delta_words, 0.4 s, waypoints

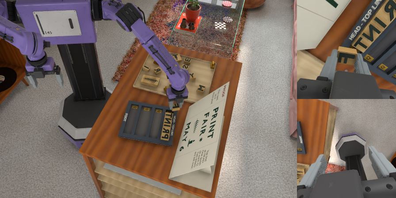R -400 816 707, 0 100 0, -100 0 -8, 94. L 148 1073 786, 1 100 0, -98 1 -21, 39. Base. Camera 1156, 1 79 61, 100 -1 0

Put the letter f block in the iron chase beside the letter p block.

R right 0 tipaway 0 L left 82 down 2 near 101 cw 17 tipright 3 close 10 B500500500
